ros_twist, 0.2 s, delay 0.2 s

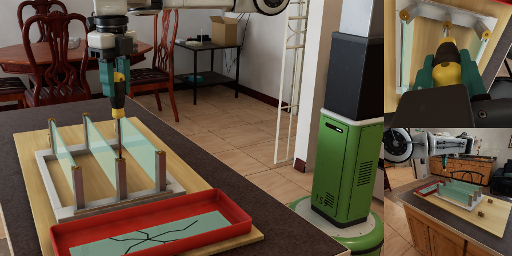R 870 236 303, -1 2 -100, 91 41 0, 31. Base. Camera 1110 1123 551, -40 -85 -35, -90 43 1

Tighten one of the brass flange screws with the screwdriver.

twist: {linear: {x: 0.002, y: 0.003, z: -0.001}, angular: {x: -0.01, y: 0.01, z: -2.09}}
gripper: {position: 0.022}
cmd_vel: {linear: {x: 0.000, y: 0.000}, angular: {z: 0.00}}
